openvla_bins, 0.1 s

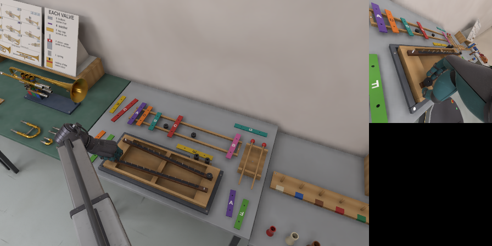R -310 143 1102, 1 65 76, 98 -17 14, 33, tips 15 23 122, 24 72 123, 6 72 123, -9 31 79, -18 32 70. Base. Camera 1000, 1 -65 -76

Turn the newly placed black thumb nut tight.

129 126 126 128 128 128 88 128 128 128 128 127 128 128 128 128 128 128 128 128 128 128 128 128 128
